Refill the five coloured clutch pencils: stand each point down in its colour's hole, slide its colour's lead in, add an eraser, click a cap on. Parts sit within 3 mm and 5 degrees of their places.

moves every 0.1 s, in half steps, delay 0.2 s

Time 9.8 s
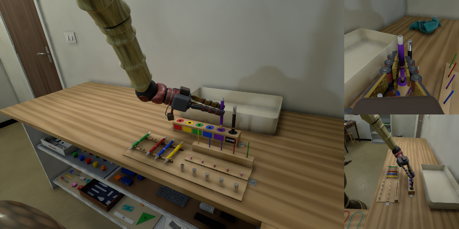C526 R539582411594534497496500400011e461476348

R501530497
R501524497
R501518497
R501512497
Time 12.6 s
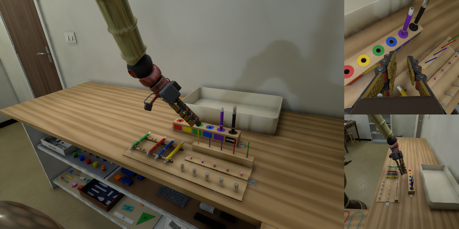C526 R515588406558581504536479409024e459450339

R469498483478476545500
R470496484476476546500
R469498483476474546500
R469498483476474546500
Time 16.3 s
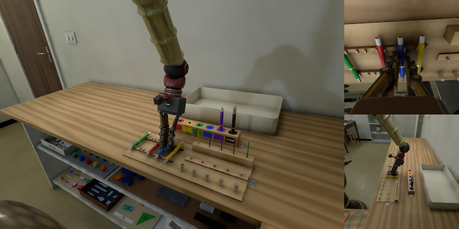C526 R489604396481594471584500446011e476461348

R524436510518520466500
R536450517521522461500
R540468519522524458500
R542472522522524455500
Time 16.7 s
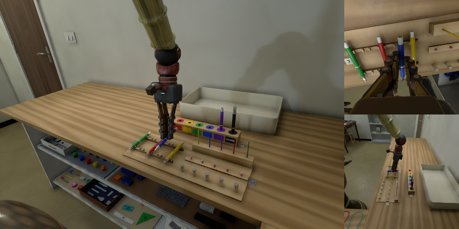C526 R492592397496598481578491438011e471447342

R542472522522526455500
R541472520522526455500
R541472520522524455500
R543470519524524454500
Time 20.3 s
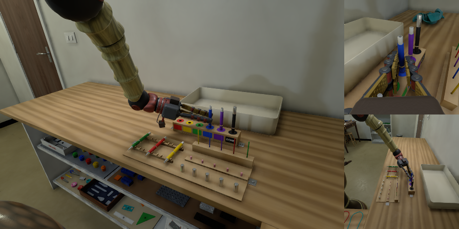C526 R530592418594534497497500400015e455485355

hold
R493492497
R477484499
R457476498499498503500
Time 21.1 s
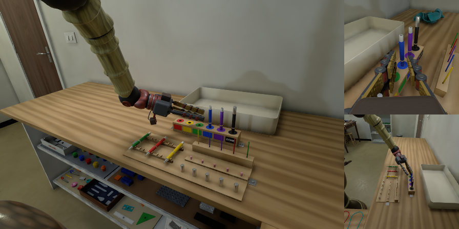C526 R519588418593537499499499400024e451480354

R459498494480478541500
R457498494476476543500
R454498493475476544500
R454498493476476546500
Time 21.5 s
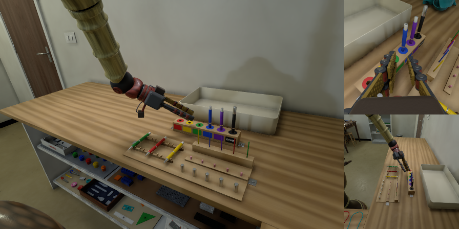C526 R510587417581559505515487402025e448465349

R454498493476476546500
R454498493476476546500
R454496493476474546500
R455496495476474546500
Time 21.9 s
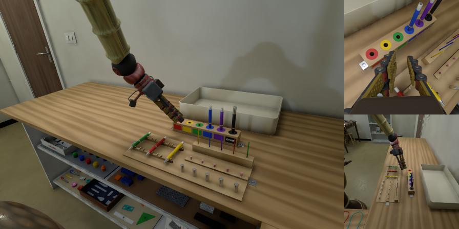C526 R499587416558582504537478410025e451452345

R455498492476476546500
R454498493476476546500
R455496492477476548500
R454496493477476548500
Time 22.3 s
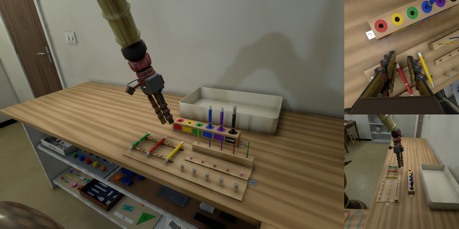C526 R489588414529596496559479422025e456445344

R453496491476474546500
R451500493479476544500
R451508493481480540500
R447522490484484530500
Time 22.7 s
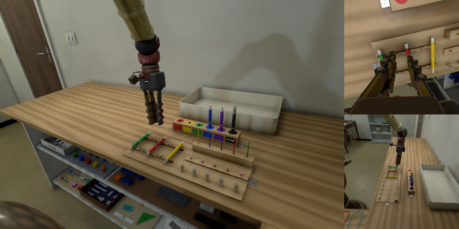C526 R479587413499598482577489438025e461449347

R443538491489488522500
R447542490495492513500
R461534493
R478518496
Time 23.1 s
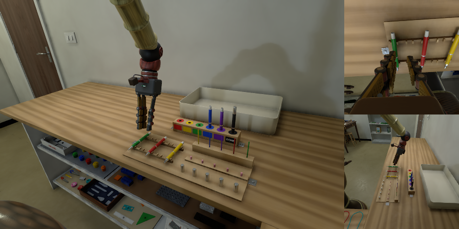C526 R467593412483594471585499447025e463458352

hold
hold
hold
hold
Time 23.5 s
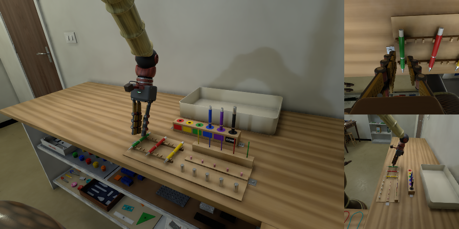C526 R463597412482594471585500447025e461462354

R502512496
R502526496
R504532495
R503526498500500500500
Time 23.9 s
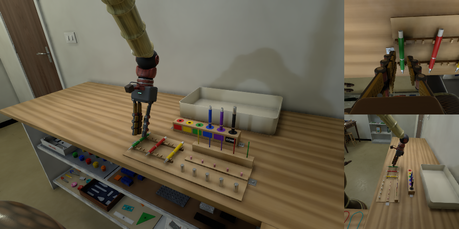C526 R463599411482594471585500447025e461462354

R502516496
hold
hold
hold
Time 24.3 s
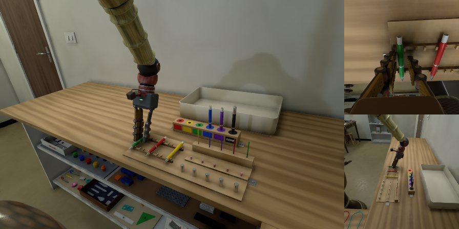C526 R464605411482594470585500447025e461467356

R501496497500500500476
hold
hold
hold
hold
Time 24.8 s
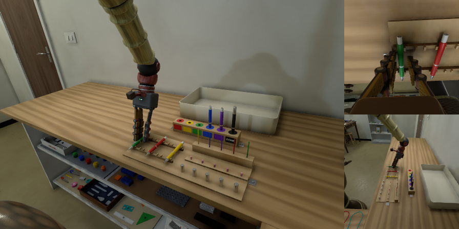C526 R464605411482594470585500447025e461467356

hold
hold
R501496497
R501492497
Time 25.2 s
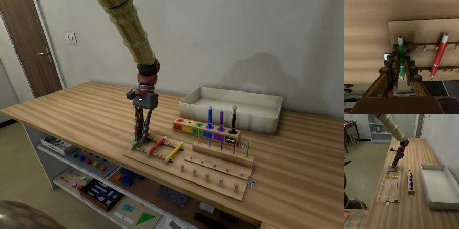C526 R464605411482594470585500447012e461467356

R501478497502502496500
R503458498506506491500
R513438501512512479500
R527432503516518470500
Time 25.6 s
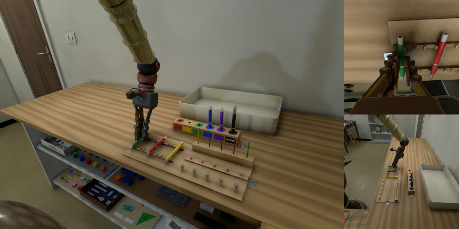C526 R464603411483594471585499447011e461465355

R542442508520522462500
R552462508522524458500
R557472512522524455500
R558472513522524455500
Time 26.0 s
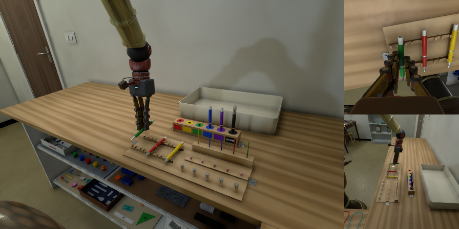C526 R469591412499599483576490436011e457450348

R558472511522524455500
R558470511524526454500
R558470511524526454500
R558470511524524454500
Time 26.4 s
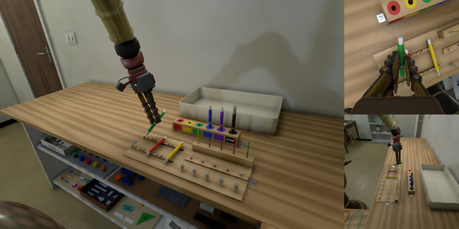C526 R481586415528596496559480422011e452444344

R560472509524524454500
R558470511524526454500
R558468511526526453500
R560470509526524453500
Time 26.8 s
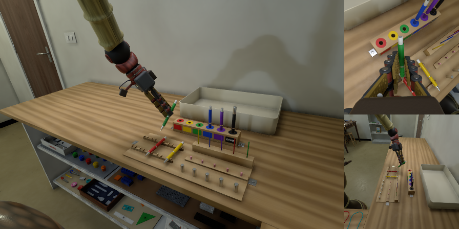C526 R493581418557582504537479409011e448446343

R562476508524524454500
R563482510522524455500
R566500510520522459500
R565516509519518465500
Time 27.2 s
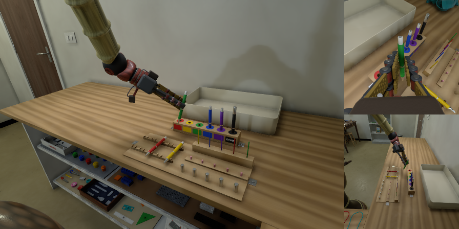C526 R505575421581559504514488402011e446455347

R552522505513514474500
R536518502509508484500
R519508499504504492500
R507502495
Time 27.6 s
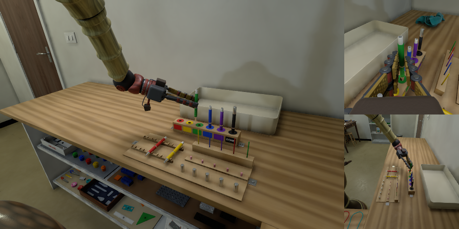C526 R518577423593538498498499400011e448472354

hold
hold
R499504496
R501514494
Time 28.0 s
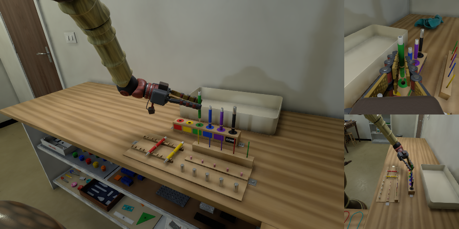C526 R520579423594534497497501400011e449476355

R501524494
R499528496
R499532496
R501534497
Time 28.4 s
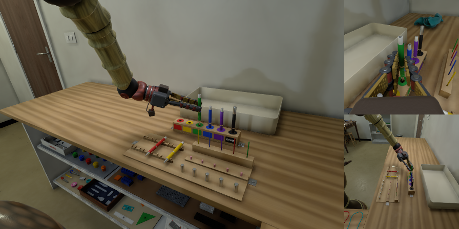C526 R520582423594534497496501400011e449478355

R501528497
R502522496
R501514497
R501508497
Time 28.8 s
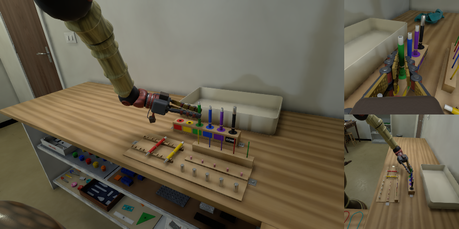C526 R520589423594534497496501400011e449485357

R501502497
hold
hold
R502498496500500500513
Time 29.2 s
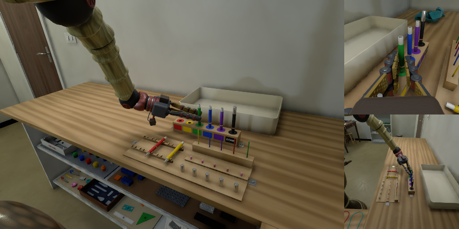C526 R520592423594534497497501400011e449487357

hold
hold
hold
R501496497
hold
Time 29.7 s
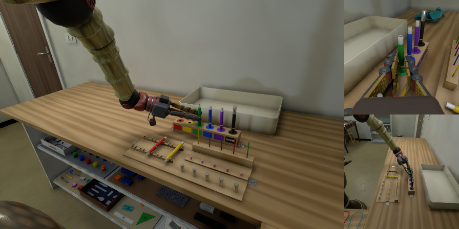C526 R520592423594534497497501400016e449487357

R491492497
R476484497
R459476497499498503500
R449470497497496507500
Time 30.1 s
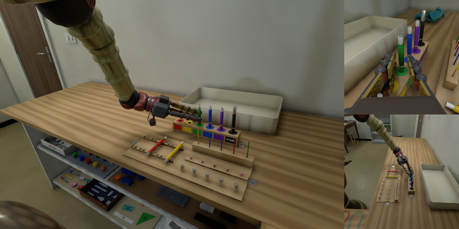C526 R519592423594534497497501400025e449487357

R454474493494494512500
R471482486489490520500
R487494478483484531500
R495498472479478539500
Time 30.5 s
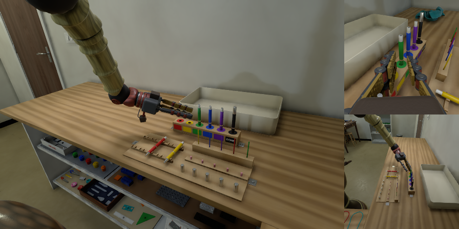C526 R509587422593538499500498400025e444479355

R496496469478476542500
R494496467478476545500
R493498469476476546500
R494498470475476544500
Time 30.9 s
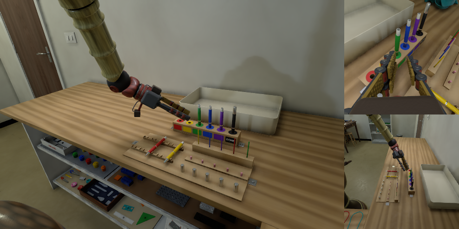C526 R507587417580560505516486402025e447462349

R494498470475476544500
R494498470476476546500
R496496469478476545500
R496496469476476543500
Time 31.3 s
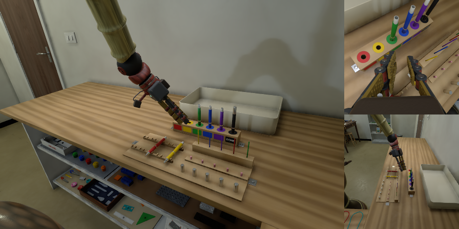C526 R505587411556583504539478411025e456448343

R494498467475476544500
R493498469476476546500
R494498467476476546500
R493498469476476546500
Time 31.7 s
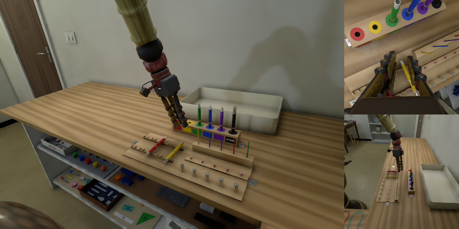C526 R503587405527596496561479423025e465442340

R492500467476476543500
R489506466479478539500
R488518465482482534500
R484536463487488524500
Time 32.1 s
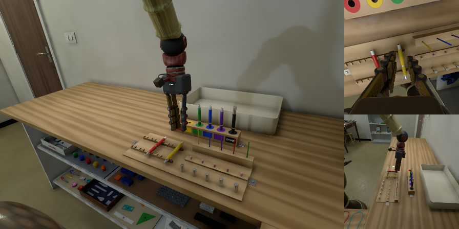C526 R502587399498598482578490438025e475445341

R483544465493492515500
R486538473496496508500
R493522483
R497508492
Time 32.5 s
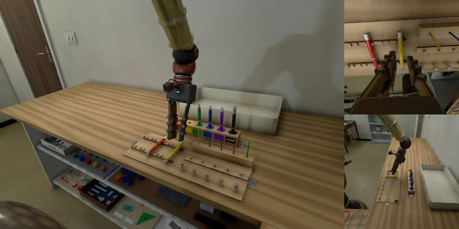C526 R498594392483594471585499447025e480453343

hold
hold
hold
R500512500
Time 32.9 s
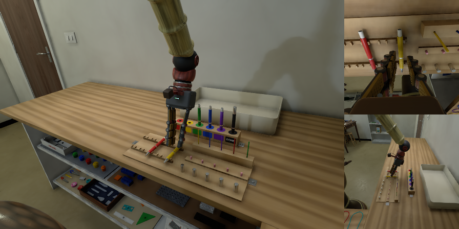C526 R497598390482594470585500447024e481455344

R500526500
R499532498
R499526498
R499516498
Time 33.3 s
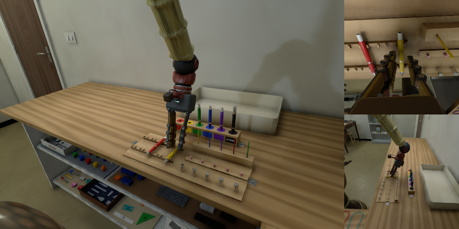C526 R497601390482594470585500447025e481458345

hold
hold
hold
R501496497500500500476
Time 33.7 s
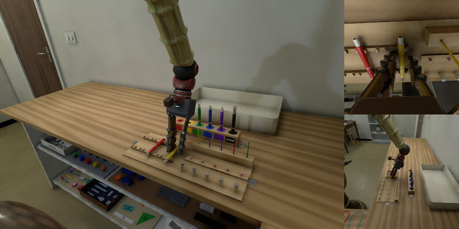C526 R497605391482594470585500447024e482461346

hold
hold
hold
hold
hold
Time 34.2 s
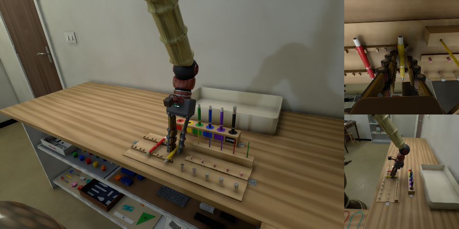C526 R497605390482594470585500447019e482461346

hold
hold
R501494497
R501478497504502495500
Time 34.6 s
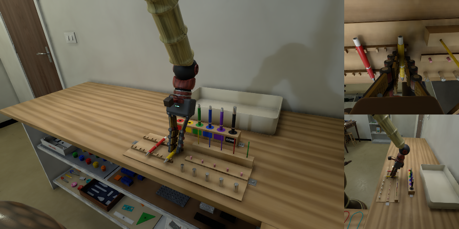C526 R497605390482594470585500447011e482461346

R502458499508506490500
R503438508511512480500
R506432515516518470500
R509444528520522462500
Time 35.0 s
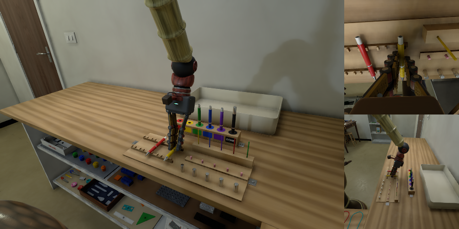C526 R497601391485595473584498446011e480455344

R511462534522522458500
R512472538522524458500
R513472540524524457500
R512472538524526457500
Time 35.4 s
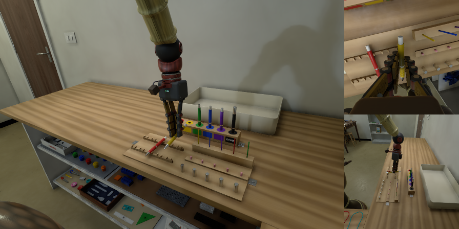C526 R499590396507599487573486433011e471442339

R512470538525526456500
R513470537524524454500e453514516
R515470539524524454500e455524526
R515470539524526454500
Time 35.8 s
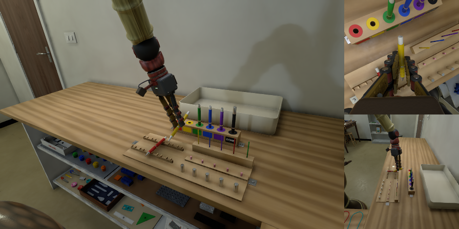C526 R502585404536593499553479418011e461439338

R515472539524526454500
R515470536524524454500
R515470536524524454500
R515474539524524454500
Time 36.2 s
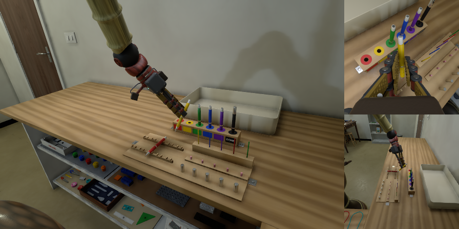C526 R505579413564577504530480407011e452444342

R515484539522524455500
R515498539521522461500
R513512537518518466500
R513520530513512474500
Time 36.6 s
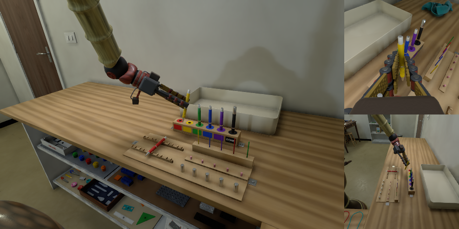C526 R507574421585552502509490401011e445458350

R509522520509508482500
R506510508
hold
hold
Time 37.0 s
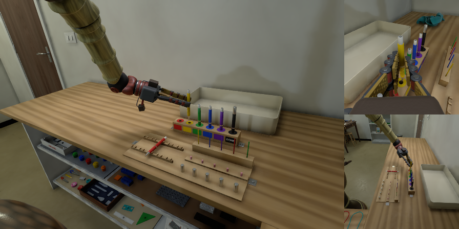C526 R510578429594535497497500400011e443477357

hold
R502504499
R502512499
R502522499
